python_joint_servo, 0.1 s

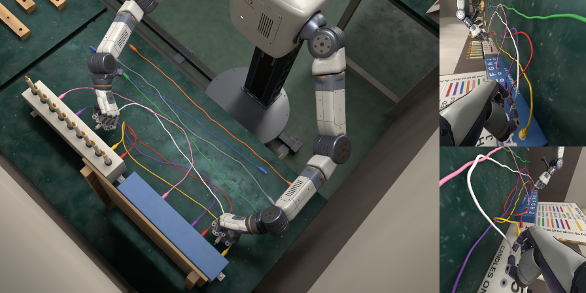R joints 41 37 -40 81 76 -44 -92, 696 -193 57, 74 0 -67, 0 100 0, 2, tips 18 35 106, 19 57 108, 7 45 62, -10 43 56, -22 41 51. L joints 39 44 -25 66 92 -57 -120, 696 378 57, 74 4 -67, -1 100 6, 2, tips 18 -34 107, 18 -56 109, 6 -46 62, -11 -43 56, -22 -42 50. Torso joints 636. Base. Camera 933 434 1490, -31 -18 -93, -68 73 9
right.servo_j([0.712, 0.638, -0.695, 1.414, 1.328, -0.760, -1.608])
right.gripper.move(0.002)
right.move_thumb(0.018, 0.035, 0.106)
right.move_index(0.019, 0.057, 0.108)
right.move_middle(0.007, 0.045, 0.062)
right.move_ring(-0.010, 0.043, 0.056)
right.move_little(-0.022, 0.041, 0.051)
left.servo_j([0.681, 0.770, -0.443, 1.144, 1.614, -0.994, -2.094])
left.gripper.move(0.002)
left.move_thumb(0.018, -0.034, 0.107)
left.move_index(0.018, -0.056, 0.109)
left.move_middle(0.006, -0.046, 0.062)
left.move_ring(-0.011, -0.043, 0.056)
left.move_little(-0.022, -0.042, 0.050)
torso.move(0.636)
base.move(0.000, 0.000, 0.000)

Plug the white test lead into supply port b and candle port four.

right.servo_j([0.733, 0.620, -0.695, 1.353, 1.395, -0.794, -1.695])
right.gripper.move(0.000)
right.move_thumb(0.019, 0.043, 0.102)
right.move_index(0.020, 0.051, 0.104)
right.move_ring(-0.010, 0.044, 0.056)
right.move_little(-0.021, 0.041, 0.051)
left.servo_j([0.721, 0.749, -0.459, 1.079, 1.622, -1.041, -2.129])
left.gripper.move(0.000)
left.move_thumb(0.019, -0.042, 0.103)
left.move_index(0.020, -0.048, 0.104)
left.move_ring(-0.011, -0.044, 0.056)
